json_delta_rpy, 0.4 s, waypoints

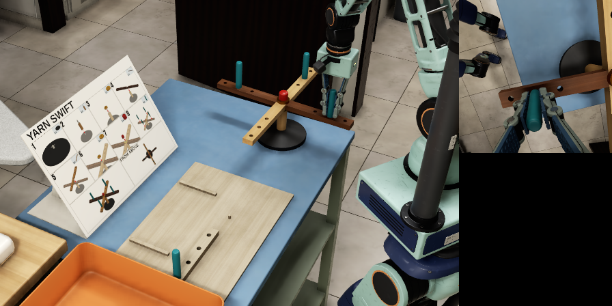R 434 1 148, -1 0 -100, 81 58 0, 16. Base. Camera -788 954 1191, 70 -36 -62, -46 -89 1

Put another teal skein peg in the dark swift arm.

{"arm": {"position": {"x": -0.3, "y": -0.2, "z": 0.0}, "rotation": {"roll": 0.0, "pitch": 0.1, "yaw": 0.0}, "grip": 0.24}, "base": {"forward": 0.1, "left": -0.1, "turn_left": 0.0}}
